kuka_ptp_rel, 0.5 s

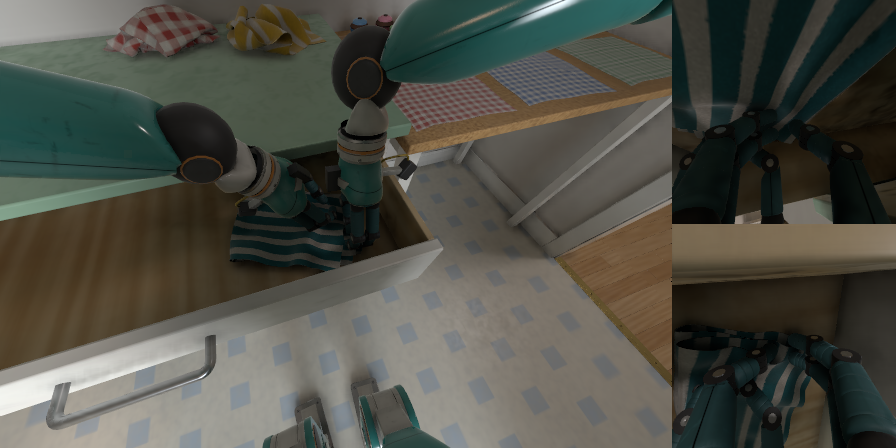R joints 62 38 -84 89 80 -69 -116, 351 -108 696, -23 7 -97, -97 0 23, 11, tips 0 -16 146, 12 13 146, -12 12 146. L joints 69 26 -96 82 60 -26 -100, 424 -74 700, 17 -55 -82, 98 -1 21, 11, tips 0 14 146, 12 -16 147, -12 -13 146. Torso joints 487. Base. Head -17 57. Camera 174 -21 1031, 52 -16 -84, -30 -95 0

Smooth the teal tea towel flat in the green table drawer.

R: PTP_REL {A1 0.55, A2 0.76, A3 0.32, A4 1.52, A5 0.29, A6 -0.67, A7 0.78}
R: GRIP(11.3)
R: SET_thumb({thumb_x 0.0, thumb_y 3.5, thumb_z -1.6})
L: PTP_REL {A1 0.13, A2 1.22, A3 0.67, A4 2.36, A5 -1.39, A6 -1.15, A7 1.43}
L: GRIP(9.5)
L: SET_index({index_x 0.0, index_y 3.8, index_z -1.2})
